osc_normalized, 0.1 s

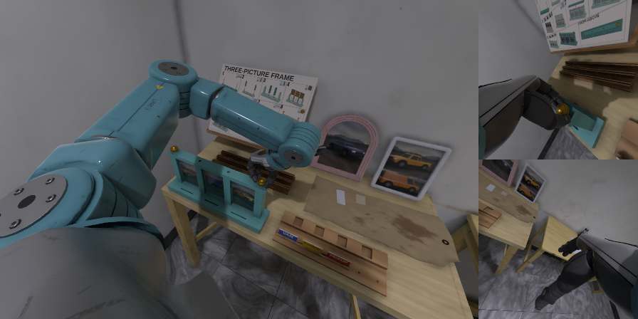R 396 -334 283, 0 0 -100, 100 0 0, 96, tips 15 -12 123, 21 106 124, 4 106 125. L 427 334 193, 0 0 -100, -5 -100 0, 23, tips 16 -27 125, 21 -65 126, 4 -64 125. Base. Head 51 39. Camera 119 66 604, 49 60 -63, 77 -64 0

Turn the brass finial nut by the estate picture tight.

[0.000, 0.000, 0.000, 0.000, 0.000, 0.000, -1.00, 0.000, 0.000, 0.000, 0.000, 0.000, 0.000, 0.000, 0.000, 0.000, 0.002, 0.000, 0.000, 0.001, 0.000, -0.253, 0.84, 0.000, 0.003, 0.007, 0.000, 0.000, 0.000, 0.000, 0.000, 0.000, 0.000, 0.000, 0.000, 0.000, 0.000]
